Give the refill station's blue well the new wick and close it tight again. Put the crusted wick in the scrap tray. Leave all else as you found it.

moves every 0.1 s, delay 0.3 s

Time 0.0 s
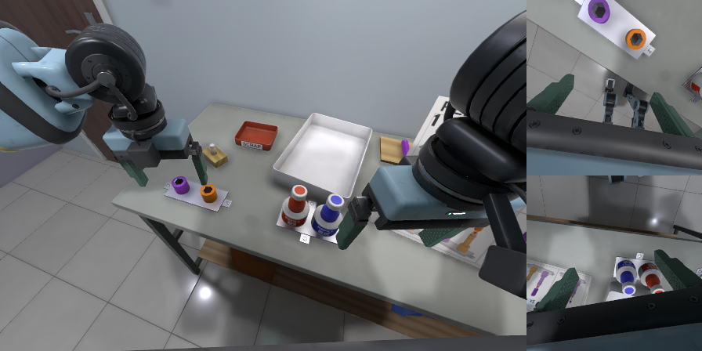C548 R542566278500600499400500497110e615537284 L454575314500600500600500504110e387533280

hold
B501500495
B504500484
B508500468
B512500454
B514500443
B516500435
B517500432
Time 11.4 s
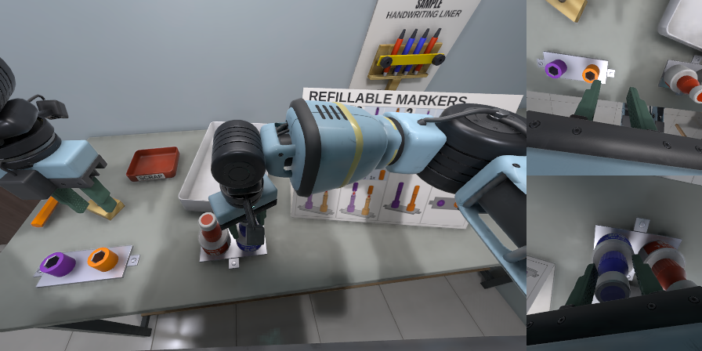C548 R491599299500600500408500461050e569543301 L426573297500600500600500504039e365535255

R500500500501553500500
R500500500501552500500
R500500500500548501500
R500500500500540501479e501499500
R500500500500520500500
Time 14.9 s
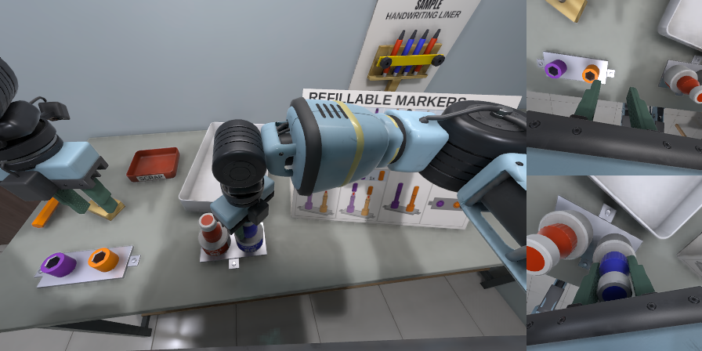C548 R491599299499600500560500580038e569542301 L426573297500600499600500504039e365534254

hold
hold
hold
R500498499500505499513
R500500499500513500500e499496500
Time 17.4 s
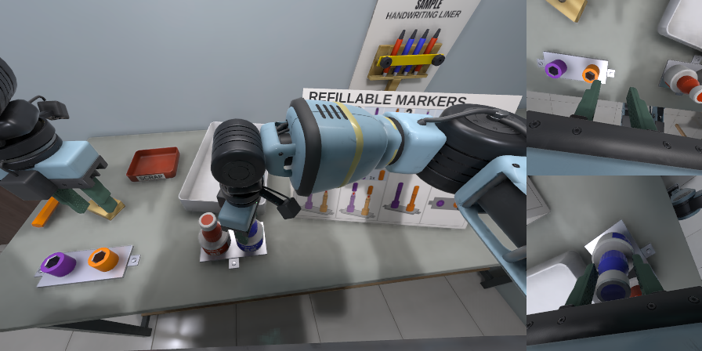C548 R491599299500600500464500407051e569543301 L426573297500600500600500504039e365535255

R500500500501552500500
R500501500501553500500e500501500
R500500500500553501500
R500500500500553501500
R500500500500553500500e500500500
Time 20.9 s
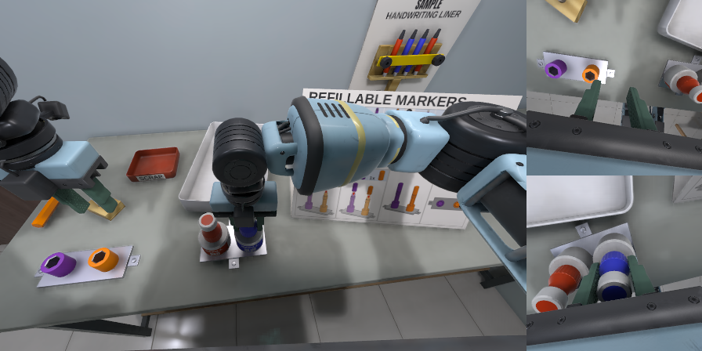C548 R491599300499600500599501512039e569543301 L426573298500600500600500504039e365535255

R499497499500447499500
R500497499500451499500
R500497499500459499500
R500497499500476500500
hold
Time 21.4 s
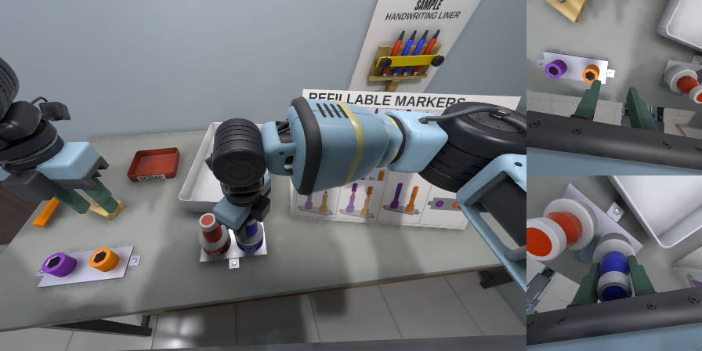C548 R491599300500600500545501590039e569543301 L426574298500600500600500504039e365535255

hold
R500497499500500500500
R500497499500500500512
R500499499500504500500
R500502500500512500500e499497500
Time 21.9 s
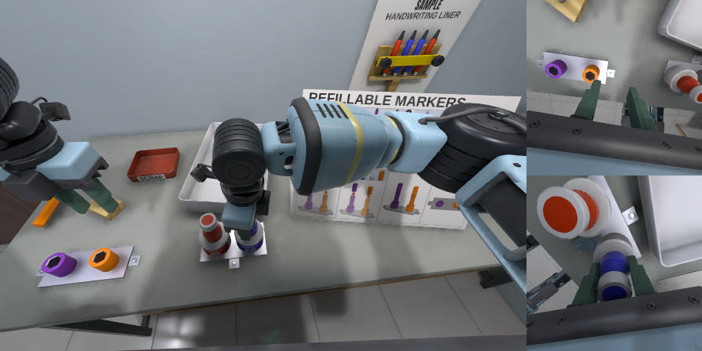C548 R491599299500600500516501599039e569543301 L426574298500600500600500504039e365535255

R500503500500529500500
R500501500500545500500
R500500500500552500500
R500500500500553500500e500499500
R500500500500554500500
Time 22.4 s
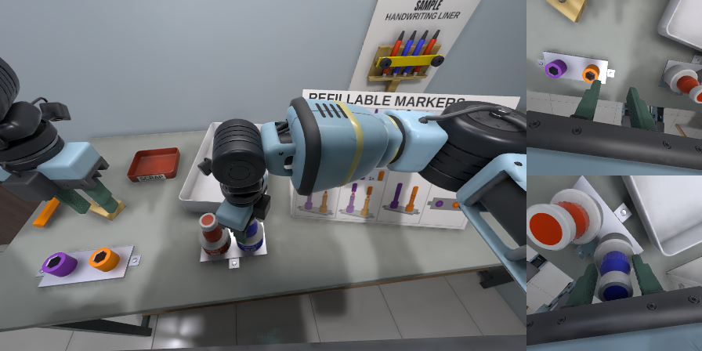C548 R491599299500600500546500589051e569542301 L426574298500600500600500504039e365535255

R500500500500553500500
R500500500500553500500e500500500
R501500500500554500500
R500500500500554500500
R500501500500552500500e499500500
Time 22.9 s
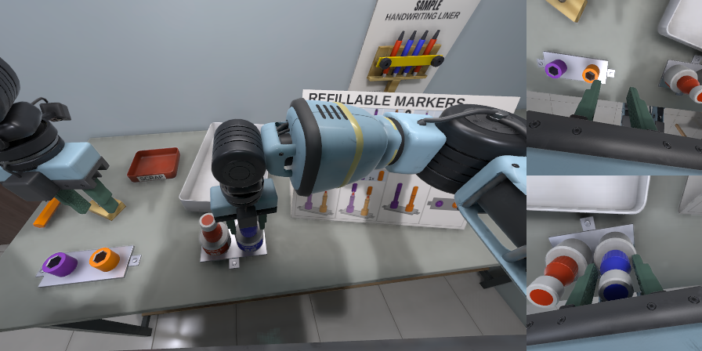C548 R491599299499600500600501509051e569544301 L426574298500600500600500504039e365535255

R500500500500552500500
R500500500500553500500
R500500500500553500500e500500501
R500500500500553500500
R500500500500553500500
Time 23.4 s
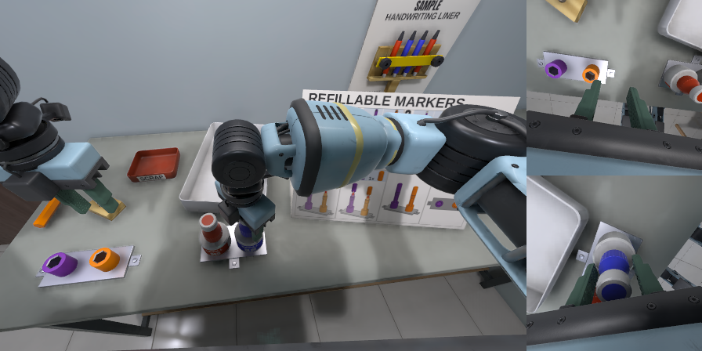C548 R491599299500600500560500420051e569544301 L426574298500600500600500504039e365535255

R500499500500554500500
R500500500500553500500e500500499
R500500500500553500500
R500501500500553500500e500499500
R500501500500553500500
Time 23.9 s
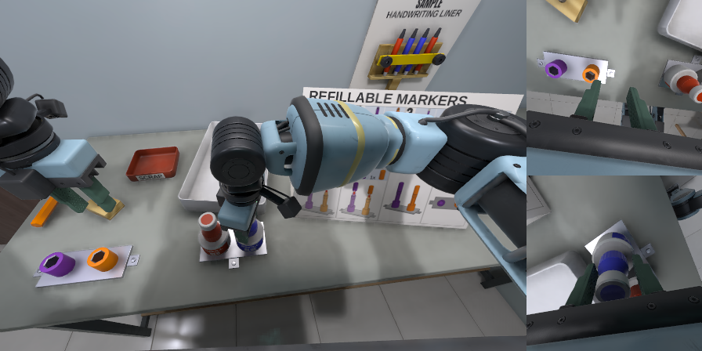C548 R491598299500600500464500407051e569544301 L426573297500600500600500504039e365535255

R500499500501553500500
R500500500500553501500
R500500500500553501500e501500500
R500500500500553500500
R500500500500553500500
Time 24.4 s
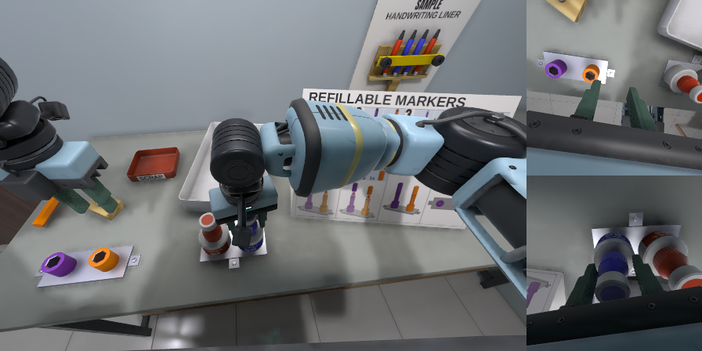C548 R491599299500600500402500481051e568544301 L426574298500600500600500504039e365535255

R500500500500552500500
R500500500500549500500e500499500
R500500500500541500479
R500500500500519500500
R500500500500496500500
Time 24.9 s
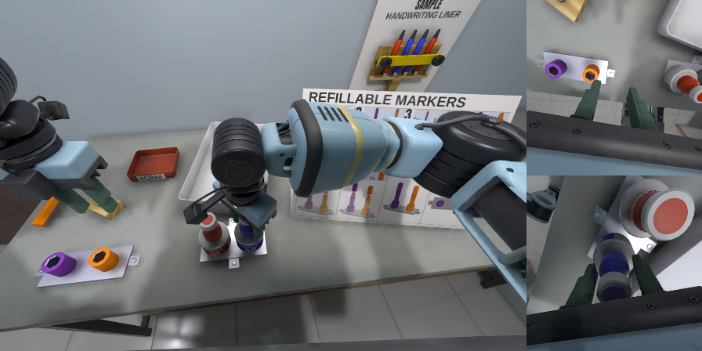C548 R491599299500600500431500572051e569546301 L426573298500600500600500504039e365535255

R500500500500472500500
R500500500500455500500
R500500500500448500500e500497500
R500500500500447500500
R500499500500447500500
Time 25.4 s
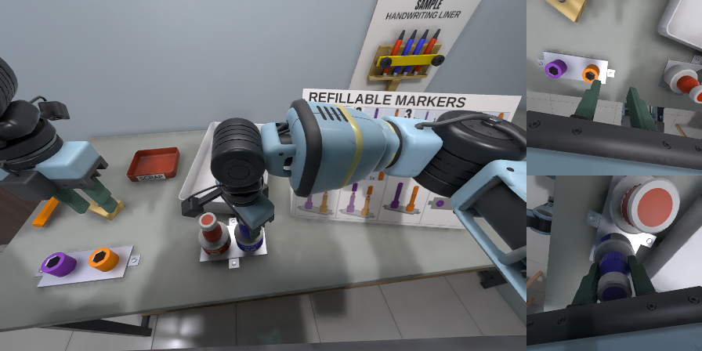C548 R491599299500600500429500570039e568546301 L426573298500600500600500504039e365535255

R499499501500447500500
R499499501500447500500e499497500
R499499501500446500500
R499498500500447500500
R498498500500447500500e499496501
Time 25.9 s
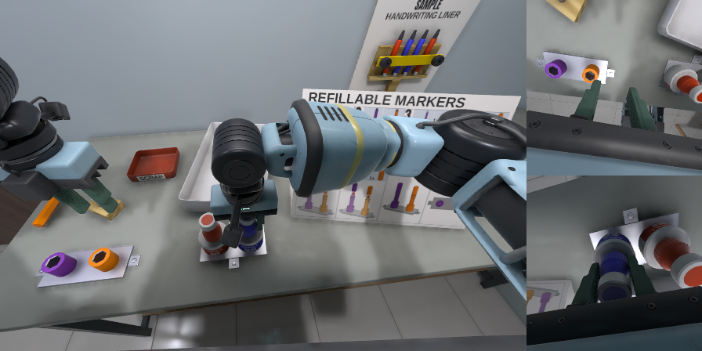C548 R491599299500600500403500478039e569545301 L426574298500600500600500504039e365535255

R498498500500447500500
R498498500500447500500
R498497500500446500500
R498497500500446500500e498495500
R498497499500447500500
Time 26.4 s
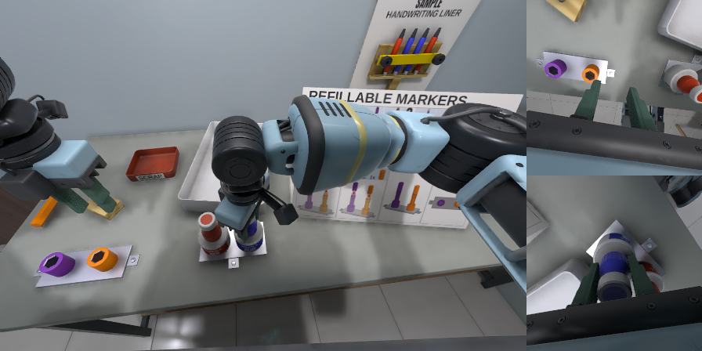C548 R491598299500600500467500406039e569543301 L426573297500600500600500504039e365535255

R498498499500447500500
R498499499500446500500
R498499499500446500500e499497500
R498500499499447500500
R499500499499447500500
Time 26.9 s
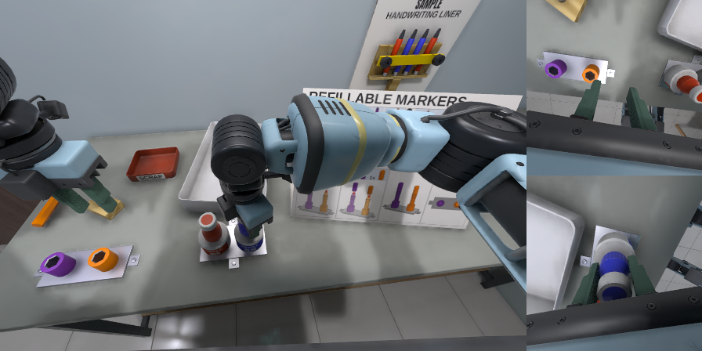C548 R491597299500600500562500422039e569543301 L426573297500600500600500504039e365535255

R499500499499447500500
R499500499500446501500e501498500
R499500499500447501500
R499499499499447500500
R500500499499446499500
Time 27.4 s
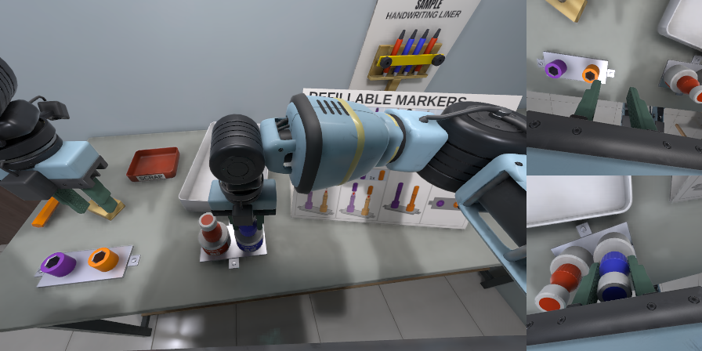C548 R491597299500600500599500511039e568543301 L426573297500600500600500504039e365535255

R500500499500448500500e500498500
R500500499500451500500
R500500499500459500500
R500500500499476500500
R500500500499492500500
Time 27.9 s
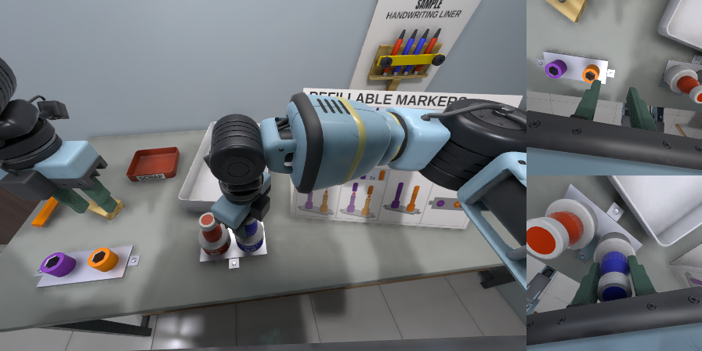C548 R491597299500600500545500589039e569542301 L426573297500600500600500504039e365535255

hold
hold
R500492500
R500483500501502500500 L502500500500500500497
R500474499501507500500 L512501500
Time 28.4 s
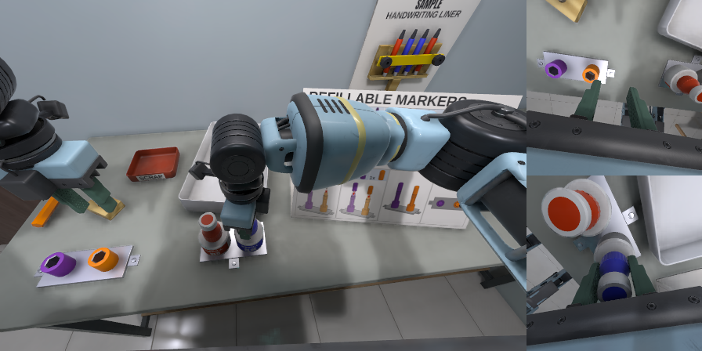C548 R491597299500600500516500599039e569542301 L426573297500600500600500504039e365535255

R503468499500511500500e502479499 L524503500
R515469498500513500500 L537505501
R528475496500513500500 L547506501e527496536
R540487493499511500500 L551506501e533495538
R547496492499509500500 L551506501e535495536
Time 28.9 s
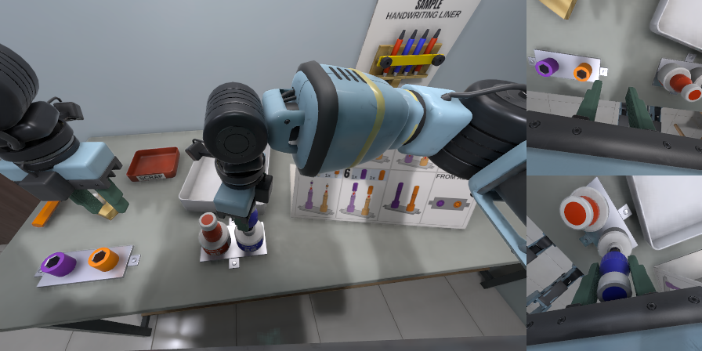C548 R492585299500600501528499596039e569536301 L434574298500600500600500504036e367535259

R549500491500507500500 L551506501
R549500491500507500500 L550506501
R549501491500507499500 L550506500
R548501492500507499500 L549506500
R546500492500507500500e544501473 L548506501
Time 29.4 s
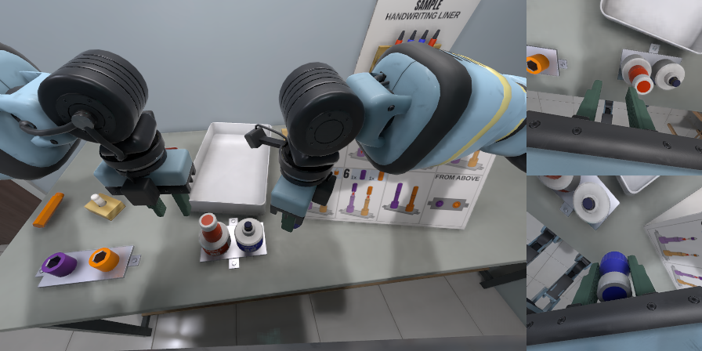C548 R515580295499600501545500589039e590533297 L462578299500600500600500504036e385533279

R542500492499506500500e539500472 L543505501e540498517
R531500494499505499500 L532503501
R519500497500503499500 L520502501
R509500499 L509502500
hold
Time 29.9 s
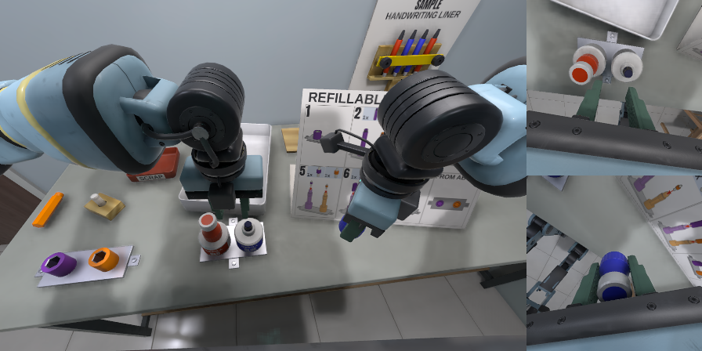C548 R540580291500600500556500583039e615534283 L487581299499600500600501504036e409533292

L500500500
hold
L500501501500500500496
L501508503
L501515505
L501519506
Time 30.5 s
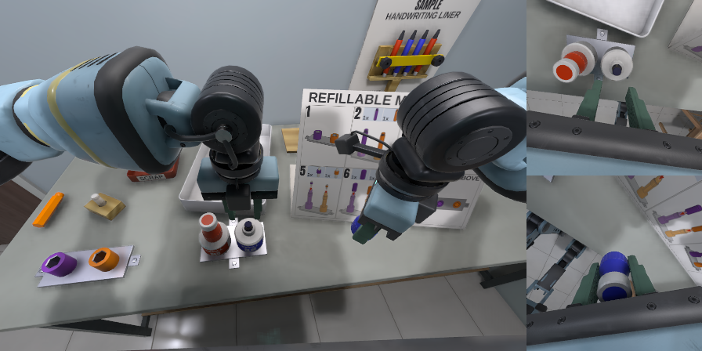C548 R544581290500600500557500582039e620535279 L491581299500600500600500504036e415533294

L501521504
L501522502
L500520501
L500516500
L500512500
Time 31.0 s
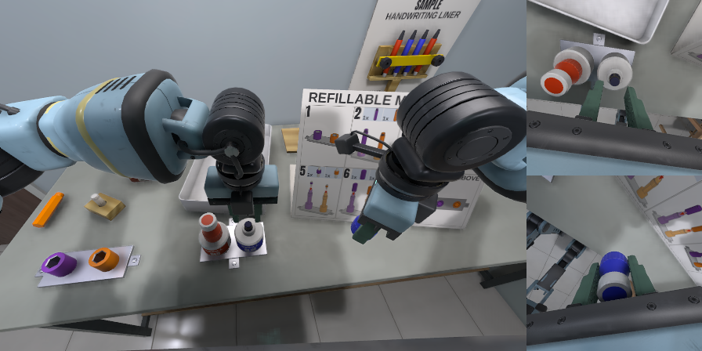C548 R544580290500600500557500582039e620535279 L491590301500600499600500504032e415538294

L500507499
hold
L500500500
hold
L500500500500500500479
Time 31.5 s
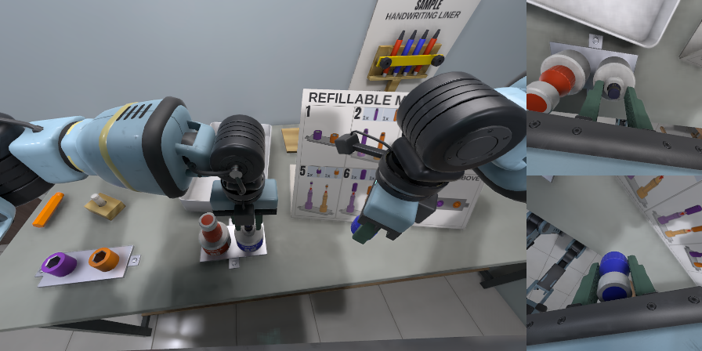C548 R544580290500600500557500582039e620535279 L491598302500600500600500504032e415542294

hold
L499500500
hold
hold
L499500500500500500495
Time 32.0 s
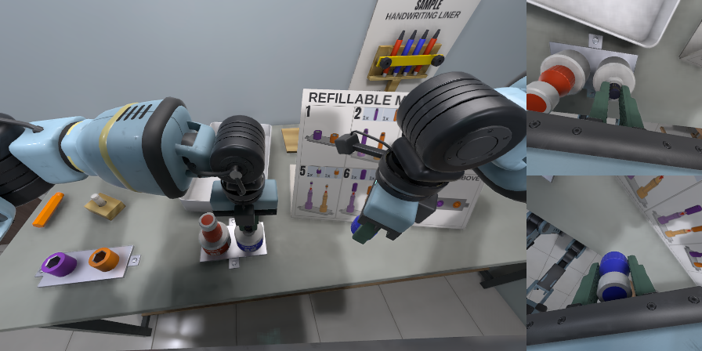C548 R544581290500600500557500582039e620535279 L491598302500600500600500504015e415542294

L499499500500500500504
L499493500
L499486500
L500479500
L500471500
L500463501e500476499
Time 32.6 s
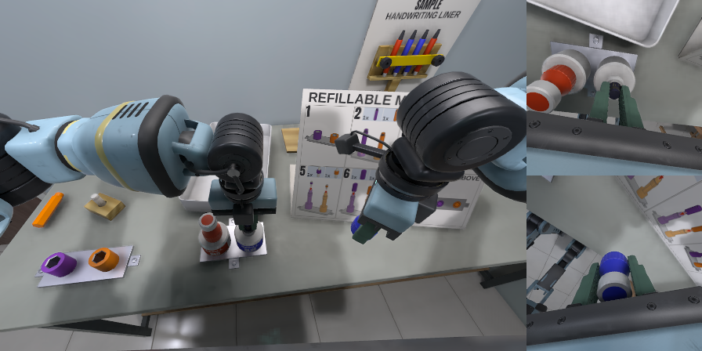C548 R544581290500600500557500582039e620535279 L491596301500600500600500504015e414542294

L498458502
L490462508
L479470516500499501500
L469485524500498500500
L461498530500497500500
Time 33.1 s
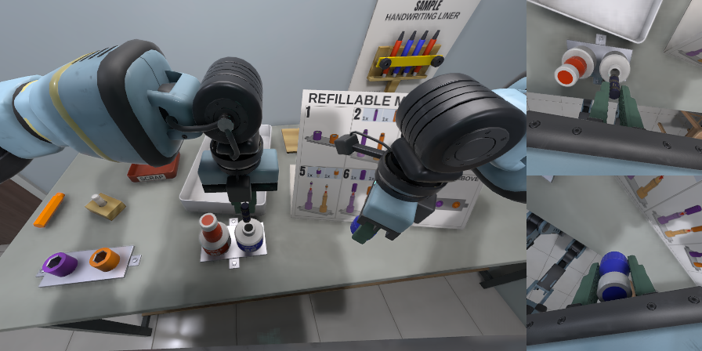C548 R544581291500600500557499582039e620535280 L490578302500600500600500504015e415533294

L458505532500497500500
L459506531500498500500
L459505532500498501500
L459505532501497501500
L458506532501497500500
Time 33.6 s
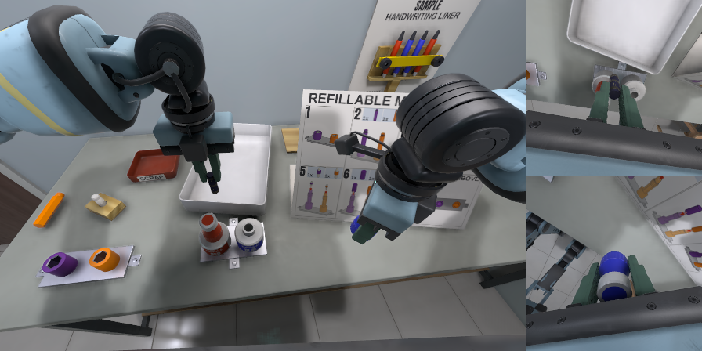C548 R544581291500600500557500582039e620535279 L471573317501600499600499508015e402531289

L458506532500497500500e485503491
L459505531e490501494
L459504532501498501500e493500495
R500499500 L459503532501497501500
L459506532501497500500
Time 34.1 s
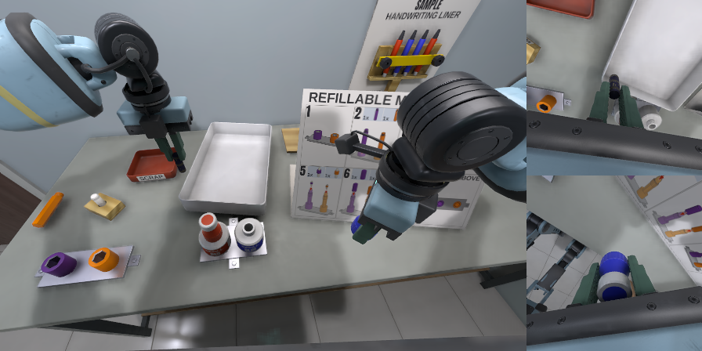C548 R544580290500600500557500582039e620534279 L448576334500600499599500513015e392533284

L460513531500497500500
L462514530
L466520527501499501500
L470524523
L479521517
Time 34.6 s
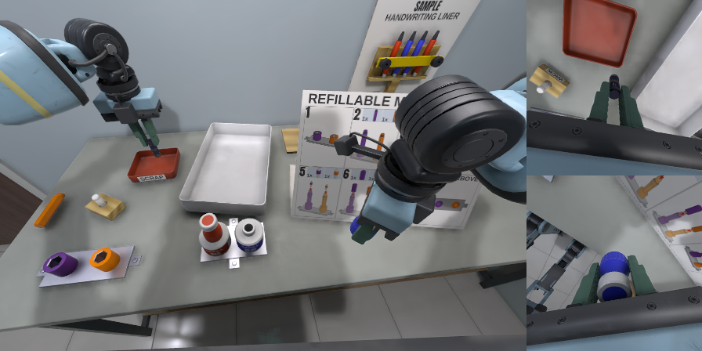C548 R543581291500600500557499582039e620535279 L425581351501600499598499518015e391536283

L488515511
L495507505
hold
hold
L501512500
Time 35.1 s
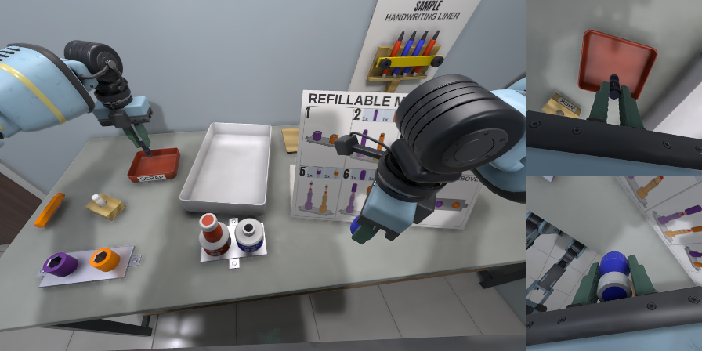C548 R543581291500600500557499582039e620535279 L412591361500600500598500519015e394540286

L501523500
L500526500
L500521500
L500516500
L501512500500500500517
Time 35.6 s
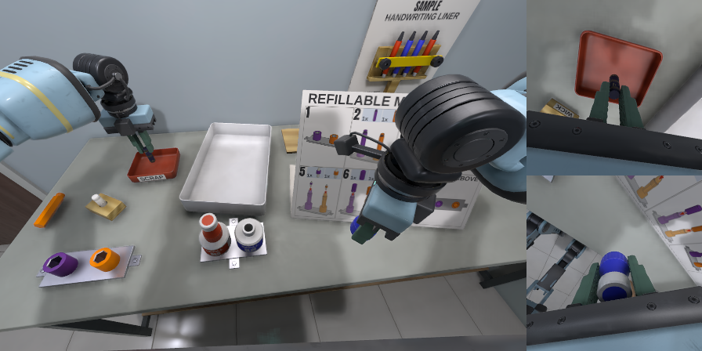C548 R543581291500600500557500582039e620535279 L412597361500600500598500519015e395543286

L501507500
L500502500
hold
hold
hold
